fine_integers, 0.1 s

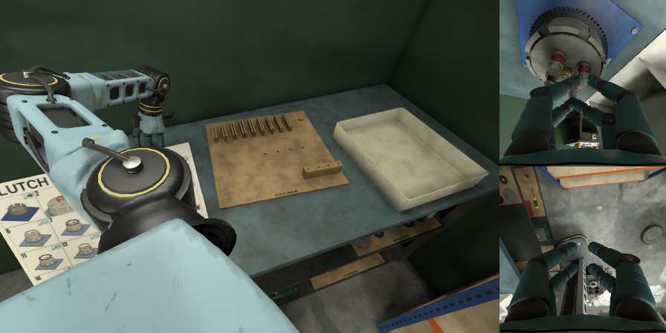R 433 -259 274, 0 0 -100, -30 -95 0, 15, tips 19 -16 131, 19 15 131, -19 16 131, -19 -16 131. L 90 676 120, -39 -9 -92, 22 -98 0, 6, tips 20 13 129, 19 -10 131, -19 -15 130, -19 -7 123. Base. Head 58 49. Camera 91 68 641, 35 56 -75, 85 -52 0
43290,-25863,27394,31038,-4709,62,1474,1860,-1557,13064,1857,1538,13099,-1857,1576,13071,-1857,-1564,13070,9044,67563,11980,30166,3388,-6210,631,1979,1251,12944,1857,-1001,13062,-1857,-1477,12992,-1857,-742,12302,0,0,0,10204,8497

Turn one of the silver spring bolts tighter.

43324,-25834,27389,31044,-4709,49,1474,1861,-1559,13042,1857,1524,13093,-1857,1577,13073,-1857,-1533,13026,9203,67601,12003,30203,3079,-6127,0,1929,651,12694,1857,-101,12562,-1857,-677,12592,-1857,-1192,12001,10,-22,-1,10186,8496
